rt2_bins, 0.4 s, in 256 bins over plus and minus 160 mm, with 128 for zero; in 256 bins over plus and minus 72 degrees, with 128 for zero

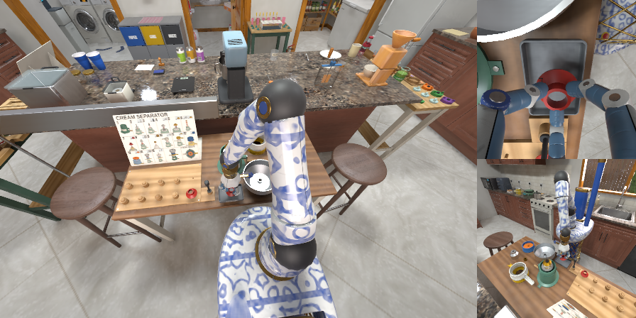R 365 138 60, -1 0 -100, -87 49 1, 26, tips 0 -19 146, 19 10 146, -19 11 146. Base. Head -6 54. Camera 13 143 800, 58 -7 -81, -11 -99 0

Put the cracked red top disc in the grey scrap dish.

0 127 128 124 128 128 128 236 128 124 129 132 130 130 123 130 131 128 128 128 128 128
